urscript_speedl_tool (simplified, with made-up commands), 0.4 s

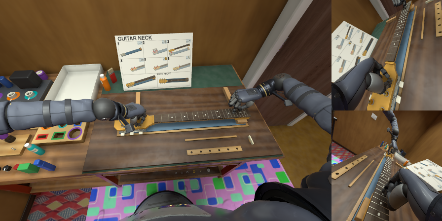R 327 560 403, -32 94 -12, -94 -33 -6, 0, tips 21 44 80, 19 41 121, 6 43 75, -10 40 66, -22 39 60. L -118 563 339, 0 100 0, -68 0 -74, 0, tips 15 -37 122, 16 -57 123, 7 -43 72, -10 -40 64, -21 -39 58. Base. Head -9 54. Camera 1492, 0 81 59, 100 0 0

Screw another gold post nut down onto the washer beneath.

right: speedl(in_tool([0.000, 0.000, 0.000, 0.00, 0.00, 0.00]), a=5)
right: rq_move(254)
right: set_thumb([0.000, 0.000, 0.000])
right: set_index([0.003, -0.002, -0.002])
right: set_middle([0.000, 0.000, 0.000])
right: set_ring([0.000, 0.000, 0.000])
right: set_little([0.000, 0.000, 0.000])
left: speedl(in_tool([-0.027, -0.026, -0.033, -0.01, 0.01, -1.29]), a=5)
left: rq_move(227)
left: set_thumb([-0.004, 0.034, 0.010])
left: set_index([-0.005, -0.030, 0.010])
left: set_middle([0.000, 0.000, 0.006])
left: set_ring([0.000, 0.000, 0.006])
left: set_little([0.000, 0.000, 0.005])
set_base([0.000, 0.000, 0.000])
set_head([0.00, 0.00])
